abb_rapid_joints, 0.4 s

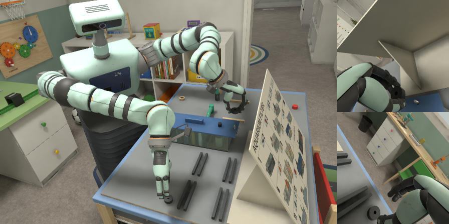R joints 124 26 -108 53 110 -89 122, 732 -72 831, 0 0 -100, 77 -64 0, 37, tips 12 15 105, 20 64 105, 5 64 106. L joints 125 59 -95 82 119 -122 152, 664 257 921, 0 0 -100, -43 -90 0, 19, tips 13 -23 104, 20 -54 106, 5 -53 105. Torso joints 96. Base. Camera 1160 -258 1364, -75 40 -52, 52 84 -11
T_ROB_R: MoveAbsJ [124.1,26.1,-108.5,53.4,110.4,-88.9,121.9], vmax, fine, tool0;
T_ROB_R: g_MoveTo 37.0;
T_ROB_R: Set_thumb [12.3,14.5,104.7];
T_ROB_R: Set_index [19.7,63.7,105.3];
T_ROB_R: Set_middle [5.2,64.5,105.7];
T_ROB_L: MoveAbsJ [124.7,59.1,-94.8,82.0,119.2,-122.1,151.9], vmax, fine, tool0;
T_ROB_L: g_MoveTo 18.5;
T_ROB_L: Set_thumb [12.8,-22.5,104.2];
T_ROB_L: Set_index [20.1,-54.1,105.6];
T_ROB_L: Set_middle [4.6,-53.2,105.0];
Set_torso [96.2];
Set_base [0.0,0.0,0.0];

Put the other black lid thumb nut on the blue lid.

T_ROB_R: MoveAbsJ [123.2,27.3,-108.4,56.2,107.7,-86.1,120.4], vmax, fine, tool0;
T_ROB_R: g_MoveTo 36.9;
T_ROB_R: Set_thumb [12.4,14.4,104.7];
T_ROB_L: g_MoveTo 3.5;
T_ROB_L: Set_thumb [14.0,-37.7,100.0];
T_ROB_L: Set_index [19.1,-45.4,103.3];
T_ROB_L: Set_middle [4.6,-47.0,102.8];
Set_base [0.1,-0.1,0.0];
